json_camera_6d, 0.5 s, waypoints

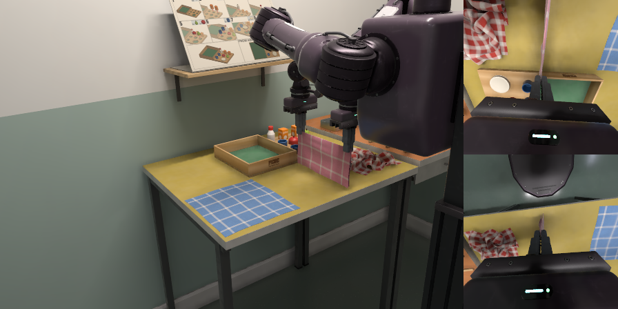R 349 -21 1145, 6 93 36, -87 22 -44, 2. L 240 -84 1330, 6 93 35, -87 22 -44, 2. Base. Camera 539, -6 -93 -35
{"right": {"position": [0.349, -0.021, 1.145], "rotation": [0.488, 0.285, -0.825, -0.871, 0.220, -0.439], "gripper": 0.002}, "left": {"position": [0.240, -0.084, 1.330], "rotation": [0.488, 0.276, -0.828, -0.870, 0.225, -0.438], "gripper": 0.002}, "base": [0.000, 0.000, 0.000]}

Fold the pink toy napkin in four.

{"right": {"position": [0.350, -0.020, 1.145], "rotation": [0.488, 0.284, -0.826, -0.871, 0.220, -0.439], "gripper": 0.000}, "left": {"position": [0.239, -0.083, 1.330], "rotation": [0.489, 0.277, -0.827, -0.870, 0.224, -0.440], "gripper": 0.000}, "base": [0.000, 0.000, 0.000]}
